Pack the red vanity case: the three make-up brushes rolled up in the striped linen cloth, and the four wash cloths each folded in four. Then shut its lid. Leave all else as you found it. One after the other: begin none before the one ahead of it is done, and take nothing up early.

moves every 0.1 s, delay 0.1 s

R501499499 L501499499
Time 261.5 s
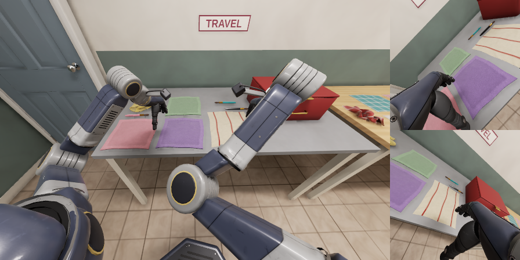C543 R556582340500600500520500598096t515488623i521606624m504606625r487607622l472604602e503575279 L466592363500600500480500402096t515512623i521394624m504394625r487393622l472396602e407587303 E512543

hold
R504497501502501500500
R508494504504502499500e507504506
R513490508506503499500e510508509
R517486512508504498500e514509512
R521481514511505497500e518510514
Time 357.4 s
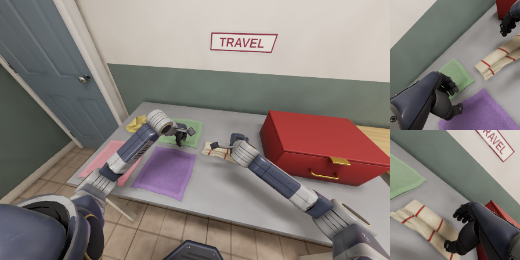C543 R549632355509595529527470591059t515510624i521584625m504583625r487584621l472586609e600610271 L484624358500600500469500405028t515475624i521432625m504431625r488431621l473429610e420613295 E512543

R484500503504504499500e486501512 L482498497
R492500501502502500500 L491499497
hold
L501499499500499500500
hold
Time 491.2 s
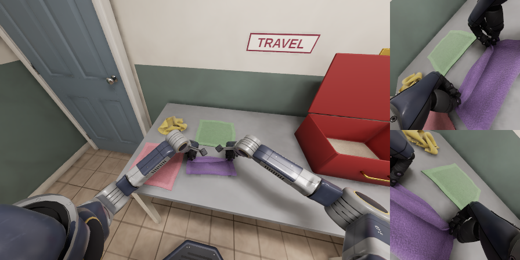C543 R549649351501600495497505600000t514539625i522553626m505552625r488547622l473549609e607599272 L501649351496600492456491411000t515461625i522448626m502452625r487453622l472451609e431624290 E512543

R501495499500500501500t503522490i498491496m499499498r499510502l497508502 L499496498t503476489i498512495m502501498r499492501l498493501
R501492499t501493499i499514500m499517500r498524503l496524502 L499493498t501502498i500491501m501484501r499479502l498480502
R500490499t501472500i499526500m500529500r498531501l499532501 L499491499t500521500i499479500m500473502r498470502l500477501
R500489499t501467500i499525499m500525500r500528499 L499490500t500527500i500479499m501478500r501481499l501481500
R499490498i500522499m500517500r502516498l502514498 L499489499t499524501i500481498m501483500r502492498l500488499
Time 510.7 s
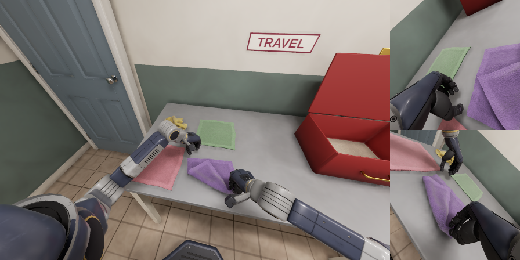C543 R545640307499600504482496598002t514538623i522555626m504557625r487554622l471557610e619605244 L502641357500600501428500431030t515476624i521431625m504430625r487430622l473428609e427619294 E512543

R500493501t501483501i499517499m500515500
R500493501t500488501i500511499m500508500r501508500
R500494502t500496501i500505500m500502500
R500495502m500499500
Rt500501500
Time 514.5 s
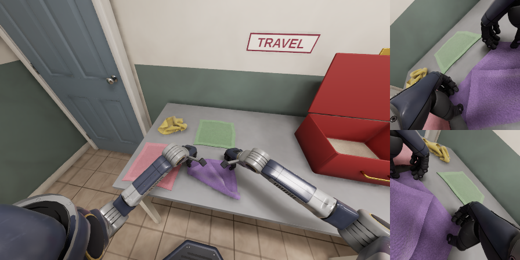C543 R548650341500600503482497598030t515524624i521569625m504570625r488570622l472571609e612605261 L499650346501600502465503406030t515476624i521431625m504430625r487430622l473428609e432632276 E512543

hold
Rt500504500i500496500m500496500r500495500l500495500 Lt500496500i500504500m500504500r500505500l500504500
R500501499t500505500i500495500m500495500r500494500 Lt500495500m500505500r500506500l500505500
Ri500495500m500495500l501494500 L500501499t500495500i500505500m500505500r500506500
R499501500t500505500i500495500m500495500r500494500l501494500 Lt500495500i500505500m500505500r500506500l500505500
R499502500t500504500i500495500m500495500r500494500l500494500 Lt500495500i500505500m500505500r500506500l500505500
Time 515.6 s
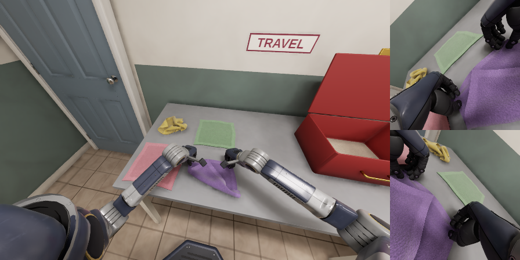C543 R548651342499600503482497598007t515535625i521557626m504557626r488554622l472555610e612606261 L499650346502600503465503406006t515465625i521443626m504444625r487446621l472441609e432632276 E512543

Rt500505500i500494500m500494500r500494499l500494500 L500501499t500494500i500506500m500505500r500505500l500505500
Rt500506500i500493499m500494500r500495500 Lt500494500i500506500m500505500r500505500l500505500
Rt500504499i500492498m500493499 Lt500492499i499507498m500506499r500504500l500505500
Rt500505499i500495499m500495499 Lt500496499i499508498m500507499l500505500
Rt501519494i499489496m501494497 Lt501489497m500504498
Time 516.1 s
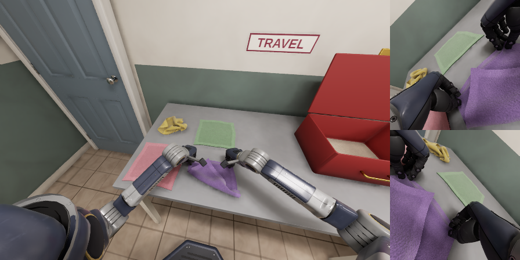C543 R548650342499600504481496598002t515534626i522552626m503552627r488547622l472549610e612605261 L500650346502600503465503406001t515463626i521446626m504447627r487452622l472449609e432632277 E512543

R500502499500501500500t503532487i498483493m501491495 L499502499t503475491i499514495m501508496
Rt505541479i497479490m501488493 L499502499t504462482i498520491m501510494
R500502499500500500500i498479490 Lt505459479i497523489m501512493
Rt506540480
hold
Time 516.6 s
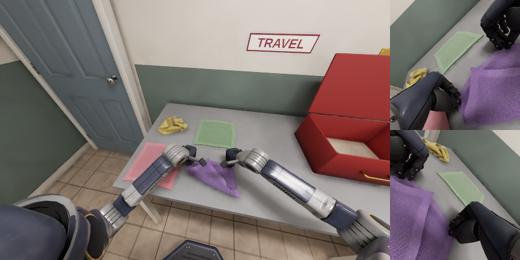C543 R548650342499600504482496598000t516537625i521552626m502549625r488547622l472549610e612606261 L499650346501600503465503406000t515461626i521448626m504446626r487453622l472451609e432632277 E512543

R500502499t504540480i497478489
hold
Ri497477489
hold
hold
R500503500
hold
R500502499
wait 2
R500496499 L500495500
R501488499 L501488501
R501479499 L501480501501499501500
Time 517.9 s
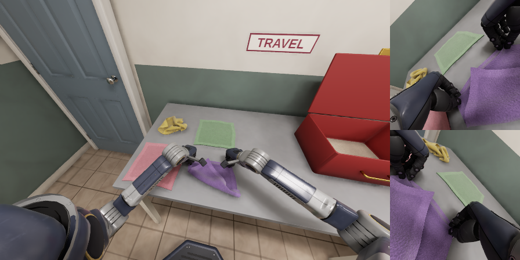C543 R548650342499600503482496598000t516538625i522553626m502549625r488547622l472549610e612605261 L499649346501600502465503406000t515461625i522447626m504446626r487453622l472451609e432631277 E512543

R501473499 L502473501
R501471499501500500500e505486506 L502471502502500499500
R502471499502501500500e506486505 L502472502502501499500
R502472500503501500500 L502472503502501499500
R502472501503501501500 L502472504503501499500
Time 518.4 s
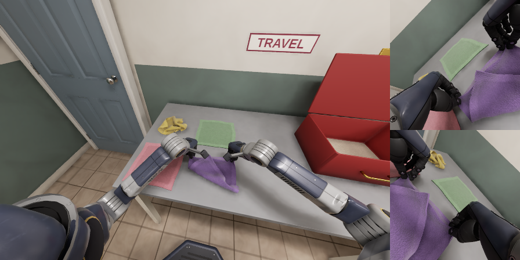C543 R549634341499600506483494598000t516538625i522553626m502549625r488547622l472549610e615599263 L501635347502600505465505407000t515461625i522447626m504446626r487453622l472451609e432625289 E512543

R502472502503502501500 L502472504503501499500
R502473502503502500500 L503472505503501499500e499486518
R503473502503501500500 L503473505503501499500e499485518
R503473503504501501500 L502473505503501498500e500486517
R502473503504502501500 L503473506503502498500
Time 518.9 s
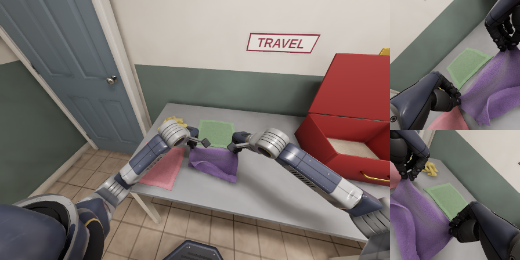C543 R551619343498599512486488598000t516539625i522553626m502549625r488547622l472549610e616593265 L502619351504599511463512408000t515461625i522447626m504446626r487453622l472451609e432618298 E512543

R502473504503502500500e502486507 L503473507504501499500
R503473505503502500500e502484507 L503474507504501499500
R503474506504502500500 L503474507504501498500
R503474506504503500500 L503474508504501498500
R504474507504503501500 L503474509503501498500
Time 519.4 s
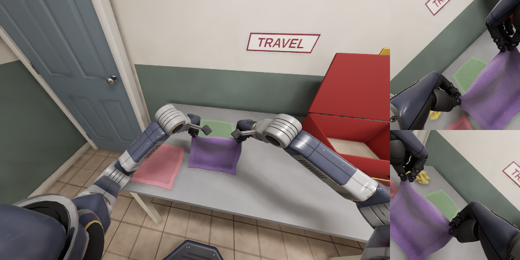C543 R552605347498598519490481598000t516539625i522553626m502549625r488547622l472549610e617586269 L504604355507598518461519410000t515461625i522447626m504446626r487453622l472451609e434610306 E512543

R503474508504502501500 L503474510503501499500
R503476508504502500500e500487506 L504476509504501499500
R503480506 L503481508
R502486504502501500500 L502486505502501499500
R501493501 L500492502
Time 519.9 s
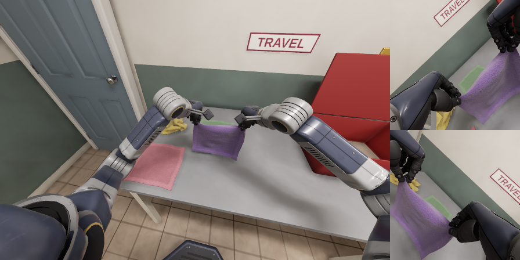C543 R554592351498597525494475597000t516539625i522553626m502549625r488547622l472549610e616580272 L506592361509597523460524412000t515461625i522447626m504446626r487453622l472451609e436603312 E512543

R500498500 L499498500501500499500
L499500499
hold
hold
hold
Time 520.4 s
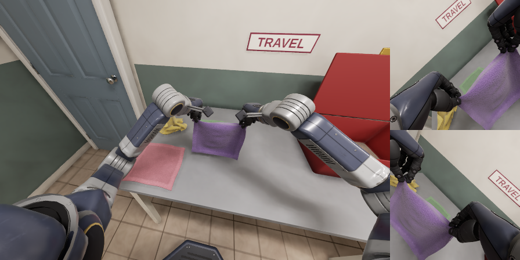C543 R554591352498597526494474596000t516539625i522553626m502549625r488547622l472549610e616580272 L507591361511597524460526412000t515461625i522447626m504446626r487453622l472451609e436603312 E512543

hold
hold
hold
hold
hold
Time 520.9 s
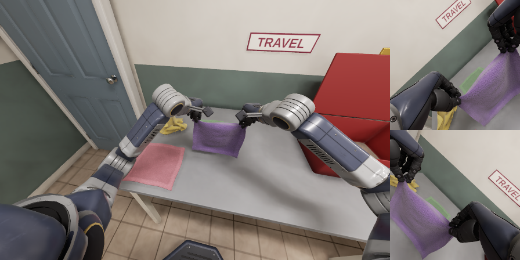C543 R554591352498597525494474596000t516539625i522553626m502549625r488547622l472549610e616580272 L507591361511597524460526412000t515461625i522447626m504446626r487453622l472451609e436603312 E512543

hold
hold
hold
hold
hold
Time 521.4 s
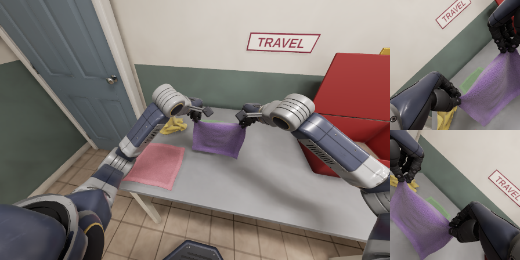C543 R554591352498597525494474596000t516539625i522553626m502549625r488547622l472549610e616580272 L507591361511597524460526412000t515461625i522447626m504446626r487453622l472451609e436603312 E512543

hold
hold
hold
hold
hold
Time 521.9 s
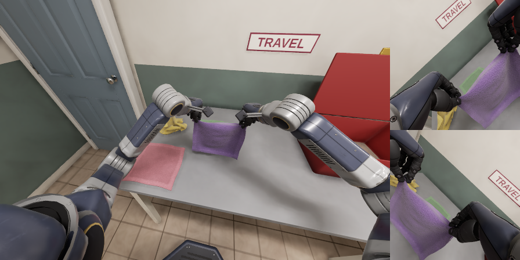C543 R554591352498597525494474596000t516539625i522553626m502549625r488547622l472549610e616580272 L507591361511597524460526412000t515461625i522447626m504446626r487453622l472451609e436603312 E512543

hold
hold
hold
hold
hold
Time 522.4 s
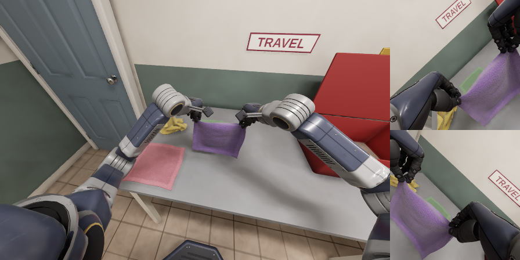C543 R554591352498597525494474596000t516539625i522553626m502549625r488547622l472549610e616580272 L507591361511597524460526412000t515461625i522447626m504446626r487453622l472451609e436603312 E512543

hold
hold
hold
hold
hold
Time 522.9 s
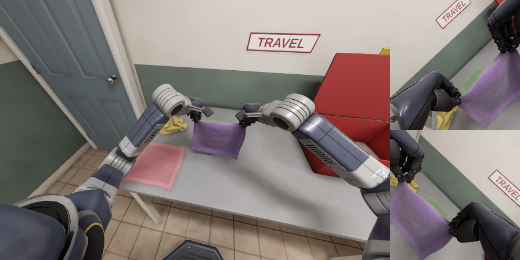C543 R554591352498597525494474596000t516539625i522553626m502549625r488547622l472549610e616580272 L507591361511597524460526412000t515461625i522447626m504446626r487453622l472451609e436603312 E512543

hold
hold
hold
R501500505 L501501505
R502502511 L502504511
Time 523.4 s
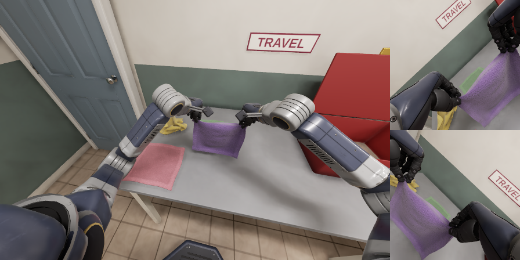C543 R555591353498597526494474596000t516539625i522553626m502549625r488547622l472549610e616580272 L507591362511597524460526412000t515461625i522447626m504446626r487453622l472451609e436603312 E512543

R502505514 L502508514e499499500
R502508513 L502511513
R501512506 L500513506500500500500
R499514498 L499516498499500500500
R498515492500500500500 L499516492
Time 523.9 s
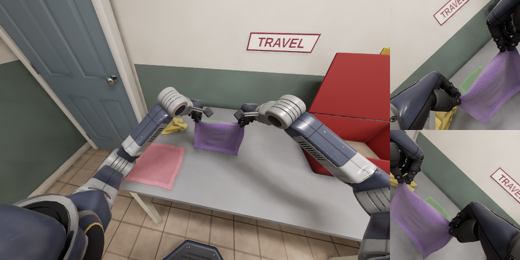C543 R555597357498597525494475597000t516539625i522553626m502549625r488547622l472549610e615583272 L507598367510597523460525412000t515461625i522447626m504446626r487453622l472451609e436605310 E512543

R497516488499500500500e502507494 L498515488499500501500
R497514486498500500500 L497513485
R497511484498500500500 L497511484498500501500
R497510482498500500500 L496510483
R497510481498500499500 L496510481498500501500
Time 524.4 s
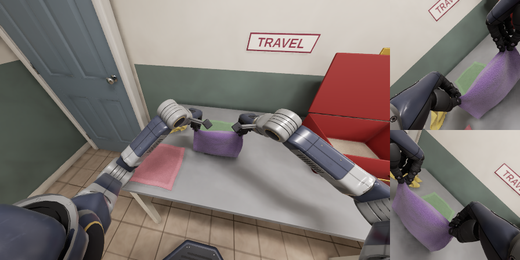C543 R554605350498597522494477597000t516539625i522553626m502549625r488547622l472549610e616588268 L506606360509598520460522411000t515461625i522447626m504446626r487453622l472451609e434612305 E512543

R496511482498500499500 L497511482498500501500
R496511484498500500500 L497511484498500501500
R497512485497500500500 L497512484498500501500
R497513485497500500500e502504494 L497513484498500501500
R497513485498500500500 L496514485497500501500
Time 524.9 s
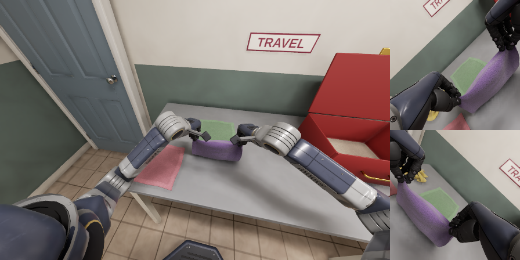C543 R552612341499598518494482598000t516539625i522553626m502549625r488547622l472549610e617591265 L504613351507598517459518410000t515461625i522447626m504446626r487453622l472451609e433617299 E512543

R497514485498500500500 L497514486497500501500e496507490
R497514486497500499500 L497514486498500501500
R497514486497500499500 L497513486498500501500
R497514486497500500500 L497514486497500501500
R497514486497500500500 L497514486497500501500
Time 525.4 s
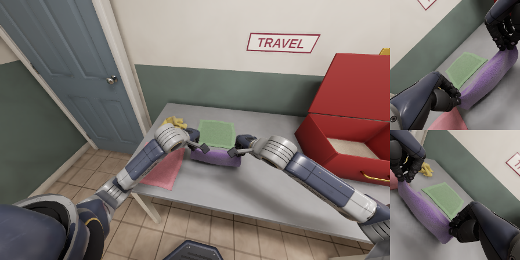C543 R551620334499599513494487599000t516539625i522553626m502549625r488547622l472549610e617596261 L503621343506599512459513410000t515461625i522447626m504446626r487453622l472451609e432623292 E512543

R497515486497500500500 L497514487498500502500
R497514487498500500500 L498514487498500502500
R497511490498500500500 L498511489498500501500
R498507493498500499500e501500499 L498508493498500500500
R499503496e501498501 L499504496
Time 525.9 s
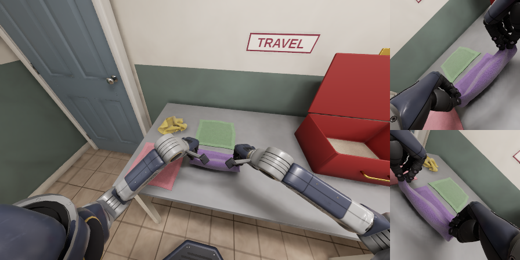C543 R549627328500600509494491599000t516539625i522553626m502549625r488547622l472549610e617599258 L501628337503600508459509409000t515461625i522447626m504446626r487453622l472451609e432627286 E512543

Re501499500
hold
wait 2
R500500500 L500499500
R502501503 L502500504
R504503508 L504502509
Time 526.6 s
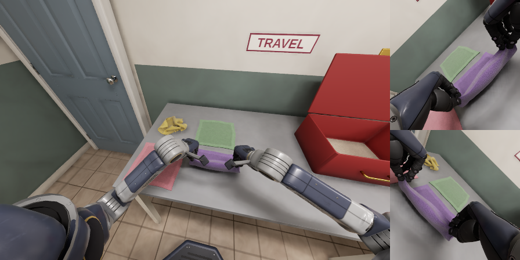C543 R550627328500600509494491599000t516539625i522553626m502549625r488547622l472549610e617599258 L502628337503600508459508409000t515461625i522447626m504446626r487453622l472451609e432627286 E512543

R506505513499500501500 L505505513
R506507516 L506507516499500501500
R506508516499500500500 L506508517e501494511
R505509516 L505509517e500495508
R504510516 L503510516
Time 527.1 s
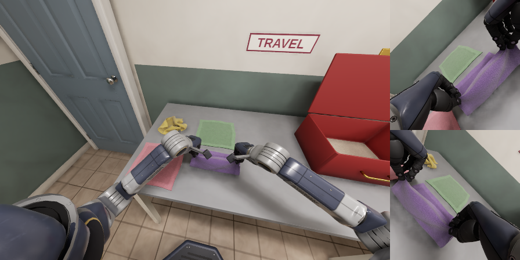C543 R553631336499600507494493600000t516539625i522553626m502549625r488547622l472549610e616600259 L505632346502600506459507409000t515461625i522447626m504446626r487453622l472451609e433624290 E512543

R503512515500500500500 L502511515500500500500
R502513514499500500500e496500507 L502513514499500500500
R502514514e496499508 L503514514
R503514513 L503515513
R502515511499500499500 L502515511499500500500
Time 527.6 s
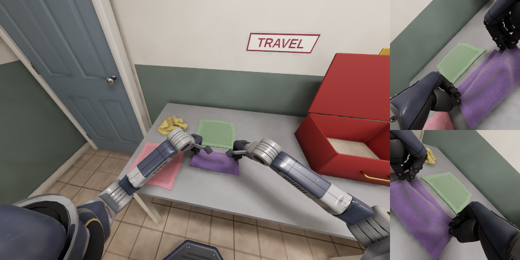C543 R555639345499600505494495600000t516539625i522553626m502549625r488547622l472549610e614600262 L507639354502600505459506409000t515461625i522447626m504446626r487453622l472451609e434624291 E512543

R502517510 L501515509499500501500
R502517509499500500500 L501515508
R501513506 L501512506
R500509503 L501508503500499500500
R500505501 L500504501
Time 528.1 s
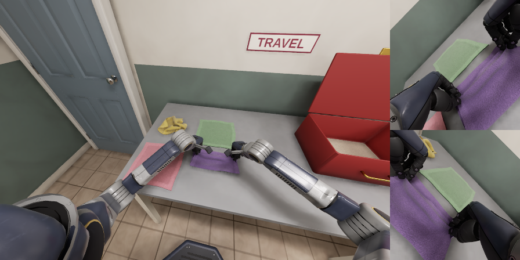C543 R556647350500600503493497600000t516539625i522553626m502549625r488547622l472549610e611603264 L508647359501600504459504409000t515461625i522447626m504446626r487453622l472451609e435624291 E512543

L500501500500500500500
R500499499
L499499499
hold
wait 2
L500500501
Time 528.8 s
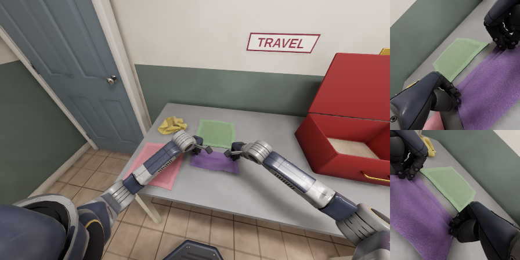C543 R556648350500600504494496600000t516539625i522553626m502549625r488547622l472549610e611603264 L508648360501600504459504409000t515461625i522447626m504446626r487453622l472451609e435624291 E512543

R499500500 L500500502
L499500503499500500500
R499500500 L499501503
hold
hold
